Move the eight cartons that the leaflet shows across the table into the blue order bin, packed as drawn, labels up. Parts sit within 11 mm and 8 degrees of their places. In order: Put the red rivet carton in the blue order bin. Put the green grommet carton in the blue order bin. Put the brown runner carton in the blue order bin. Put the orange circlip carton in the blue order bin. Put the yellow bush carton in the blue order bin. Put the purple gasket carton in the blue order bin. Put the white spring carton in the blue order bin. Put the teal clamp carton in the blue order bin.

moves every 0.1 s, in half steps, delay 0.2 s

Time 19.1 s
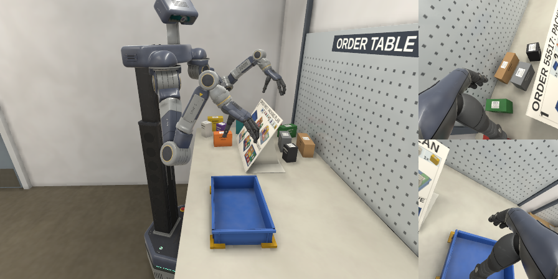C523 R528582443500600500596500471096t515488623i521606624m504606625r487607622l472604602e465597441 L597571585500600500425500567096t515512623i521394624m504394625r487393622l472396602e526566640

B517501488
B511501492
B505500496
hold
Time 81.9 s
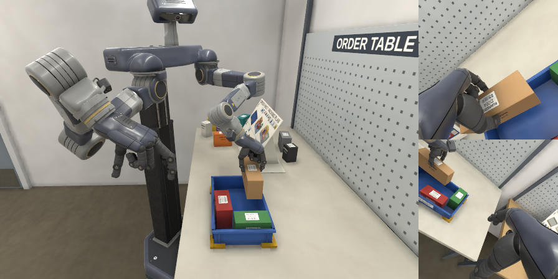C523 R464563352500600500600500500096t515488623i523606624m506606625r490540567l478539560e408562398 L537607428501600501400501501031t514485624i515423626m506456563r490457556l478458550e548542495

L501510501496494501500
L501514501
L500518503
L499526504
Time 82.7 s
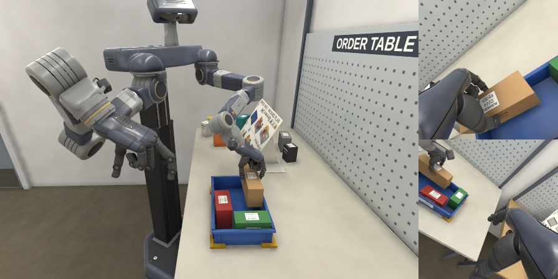C523 R464563352500600500600500500096t515488623i523606624m506606625r490540567l478539560e408562398 L538617427500600499400500498031t514485624i515423626m506456563r490457556l478458550e547547495

L499528504
L500520503
L500512503
L499504504
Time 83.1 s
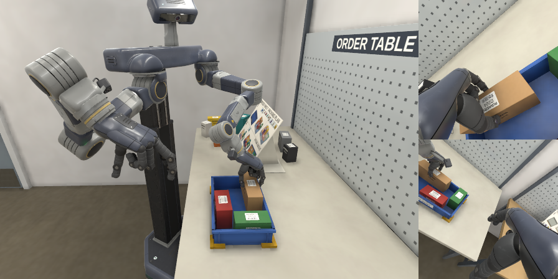C523 R464563352500600500600500500096t515488623i523606624m506606625r490540567l478539560e408562398 L538625427500600500400500498031t514485624i515423626m506456563r490457556l478458550e545551494

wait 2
L499500504t502483497i502517497
L499498504t501494499i501506499
Lt500501500i500499500
L499494501t500502500i500498500
L499486501t500503500i500497500
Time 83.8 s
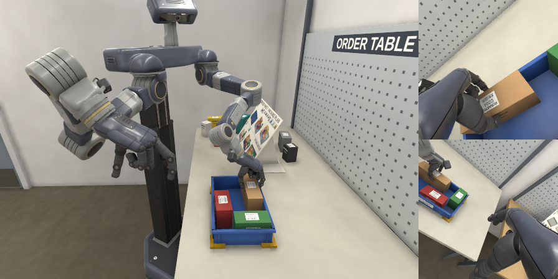C523 R464563352500600500600500500096t515488623i523606624m506606625r490540567l478539560e408562398 L538626427500600499400500498032t515485624i515422626m506456563r490457556l478458550e545552494

L500474503t500504500i500496500
L500460503t500510500i500489500m500501505r500502504l500502504
L499446504t500510500i500490500m500500506r500501504l500501503e507472501
L499432504m500500506r500502507l501502505e509462503
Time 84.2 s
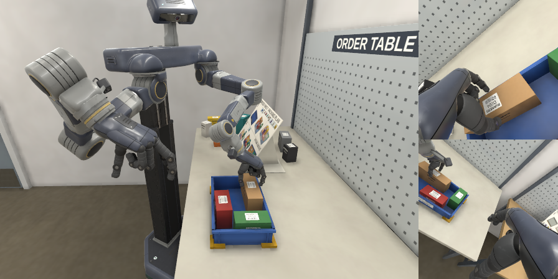C523 R464563352500600500600500500096t515488623i523606624m506606625r490540567l478539560e408562398 L538622427500600499400500498039t515490624i515417626m506456563r490457556l478458551e545551494

L500426503m500500506l501501503e507458501
L500430503r500500503l500500503e506464503
Re500496500 L499440501m500500503r500500502l500500503e503470500
L500454503r500500502l500500502
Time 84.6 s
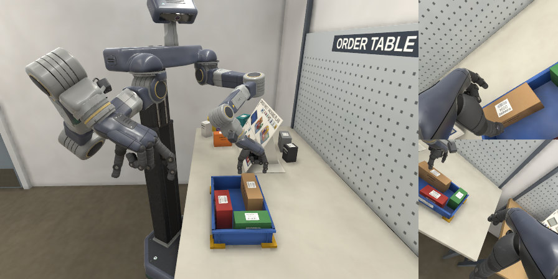C523 R464563352500600500600500500096t515488623i523606624m506606625r490540567l478539560e408562398 L538607427500600499400500498051t515499624i515409626m506456572r490460563l479460556e547543495

L499468504m500500501
L499482504r500500501l501500501
hold
hold
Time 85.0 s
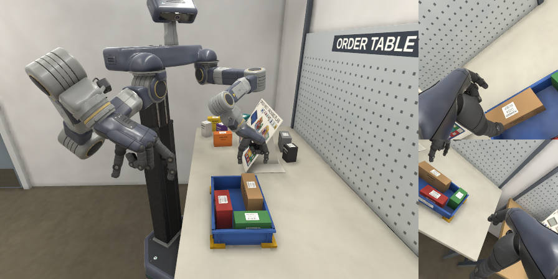C523 R464563352500600500600500500096t515488623i523606624m506606625r490540567l478539560e408561398 L538598427500600499400500498052t515499624i515409626m506456574r490460565l478460558e548538495

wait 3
B496501507
B488503521
B480505535
B473507547
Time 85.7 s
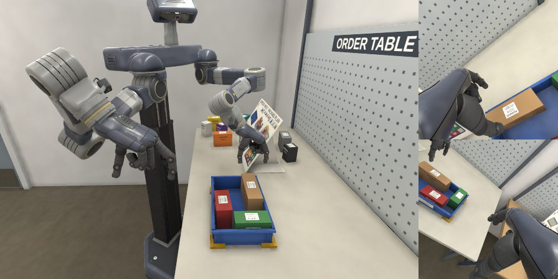C523 R465563353500600500600500500096t515488623i523606624m506606625r490540567l478539560e408561398 L538598428500600500400500498052t515499624i515409626m506456574r490460566l479460559e548537496

L497496509 B466508557
B462509565
B460509570
B459509571
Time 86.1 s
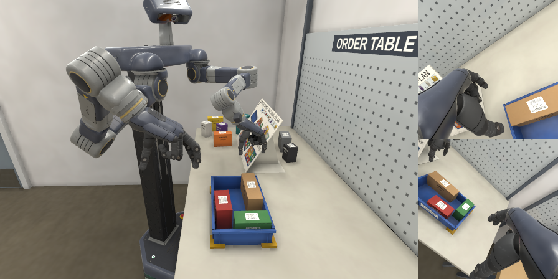C523 R478563364500600500599500514096t515488623i523606624m506606625r490540567l478539560e416561401 L540598449500600499401500484052t515499624i515409626m506456574r490460566l479460559e541537518

B460508570
B463508565
B467507557
B473506546
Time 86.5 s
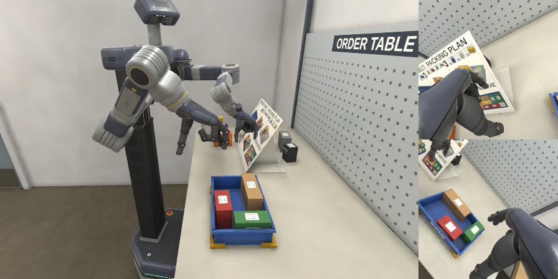C523 R496563385500600500593500536096t515488623i523606624m506606625r490540567l478539560e427561408 L539598481500600499407500463052t515499624i515409626m506456574r490460566l479460559e524537548

B480505534
B489504521
hold
hold
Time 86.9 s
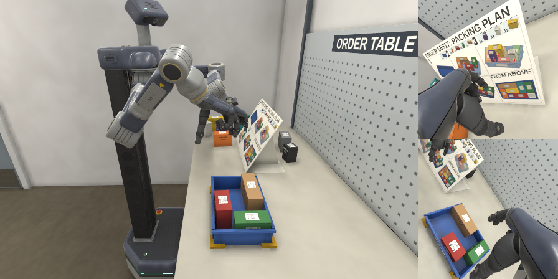C523 R505563401500600500587500549096t515488623i523606624m506606625r490540567l478539560e434561413 L533598503500600499414500450052t515499624i515409626m506456574r490460566l479460559e509537567

hold
hold
hold
hold
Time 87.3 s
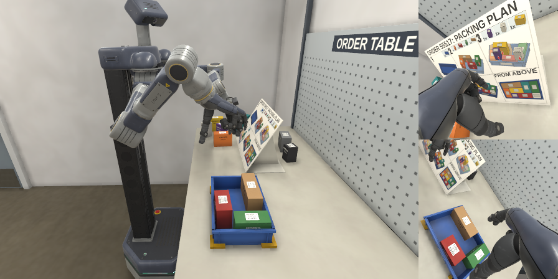C523 R507563402499600500587500550096t515488623i523606624m506606625r490540567l478539560e435561414 L533599504500600500414500448052t515499624i515408626m506456574r490460566l479460559e507537568

hold
hold
hold
hold
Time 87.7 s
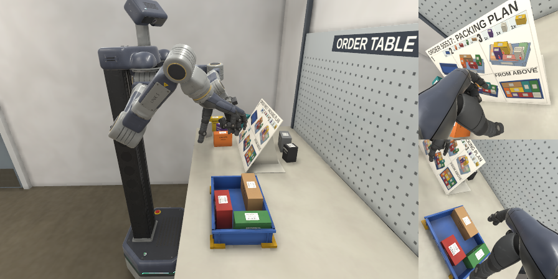C523 R506563403500600500587500550096t515488623i523606624m506606625r490540567l478539560e435561414 L533598504500600499414500448052t515499624i515409626m506456574r490460566l479460559e508537568

R497502520500498500500t500505501i500491501m500494500e492500500 L496494521500502500500
R499510541500494500500t500512501i500485501m500488500e482504502 L493488541500504500500
R502516561500490500500t500512501i500487500m500488500e489516506 L493482561500506500500
R502520575500488500500t500512500i501496500m500488500e497528511 L492480576500506500500
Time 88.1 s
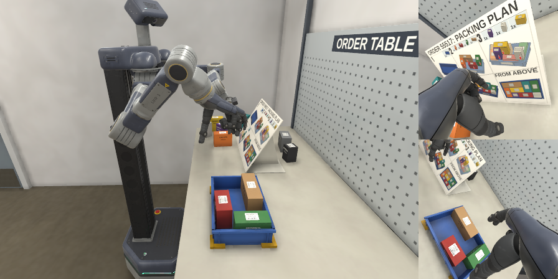C523 R506564404500600500586500551096t515489623i523602625m506604625r490540567l478539560e434561414 L533598506500600500414500449052t515499624i515409626m506456574r490460566l479460559e508537570

R505526592500486500500t500505500i501497500m500495500e504538516 L491476592500508500500
R507532605500482500500t500501500i500498500m501500500e509542517 L491472603500512500500
R505534612500480500500t500506500i500494500m500498500r500500499l501500499e513542518 L488470612500514500500
R505534615501478499500t500502500i500499500l501500500e517538520 L488470617501514501500
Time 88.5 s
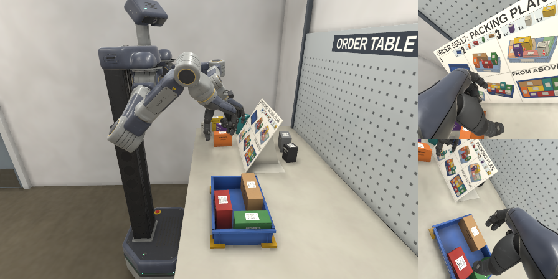C523 R507569420500600500581500558071t515504624i524590625m506590625r490540567l478539560e433567416 L531594522501600499411500454052t515499624i515408626m506456574r490460566l479460559e511534587

R508536617501476499500t500506500i500498500m500496500e523536520 L487470619501514501500
R507536616500476500500t500499500i500501500m500499500e528532520 L488470617501516501500
R507536616500476500500i500501500e533530521 L488470617500516500500
R505536617501476499500e540524522 L488468617500516500500
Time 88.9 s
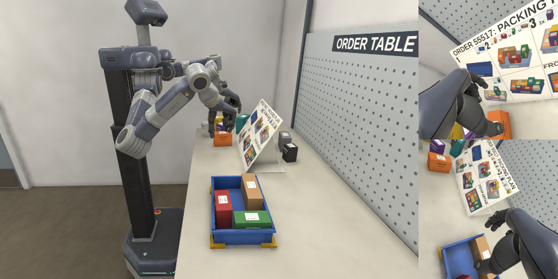C523 R509577445500600500570500571065t515507624i524587625m506588625r490540566l479539559e436576420 L529587547500600499407500464052t515499624i515408626m506456574r490460566l479460559e506528616

R505534617501474499500e543524519 L488468620501516501500
R507534616501474499500e550520521 L488470620501516501500
R507536616500474500500e554516525 L490470619500514500500
R507536616500474500500e558512526 L488470617500514500500
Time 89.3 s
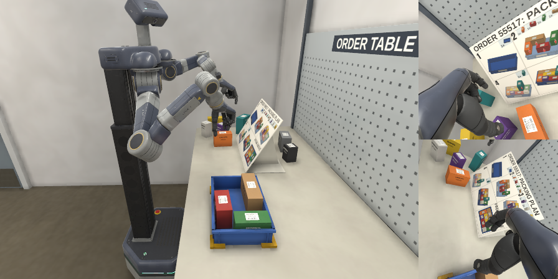C523 R511585471500600500555500583066t515506624i524587625m506587625r490540566l479539559e444581425 L527580573500600500403500476052t515499624i515408626m506456574r490460566l479460559e486525644

R507536616501476499500e561512529 L488470617500516500500
R508536614501476499500e565514539 L488470617500516500500
R508536614501476499500e567516549 L488468617500514500500
R508538614501476499500 L488470617503514500500
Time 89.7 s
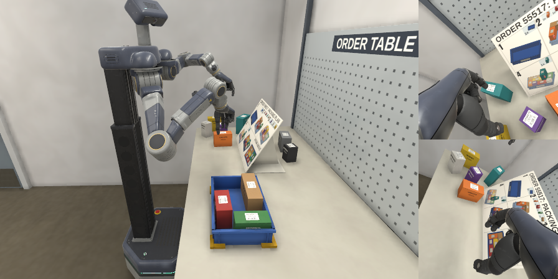C523 R513593497500600499538501593066t515506624i524587625m506587625r490540566l479539559e457584431 L525574599500600499401500488052t515499624i515408626m506456574r490460566l479460559e454527662

R507538613501476499500 L490472610503514500500
R509536613501476499500 L491474598500512500500
R509538613501478499500 L491478581500510500500
R509538610501480499500e561492566 L492482565501508501500
